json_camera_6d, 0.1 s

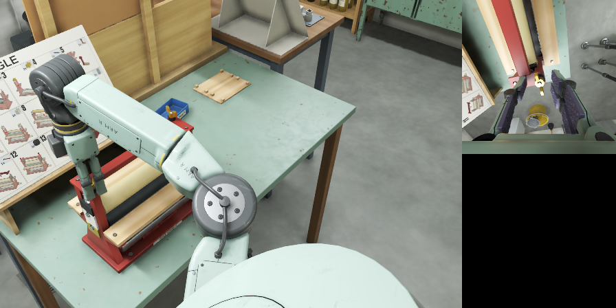R -293 56 914, -1 74 67, 59 55 -60, 45. Base. Camera 928, 0 -74 -67
{"arm": {"position": [-0.293, 0.056, 0.914], "rotation": [0.809, -0.391, 0.438, 0.587, 0.546, -0.597], "gripper": 0.045}, "base": [0.000, 0.000, 0.000]}

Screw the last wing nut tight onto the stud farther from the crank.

{"arm": {"position": [-0.293, 0.051, 0.909], "rotation": [0.809, -0.392, 0.438, 0.588, 0.546, -0.597], "gripper": 0.045}, "base": [0.000, 0.000, 0.000]}
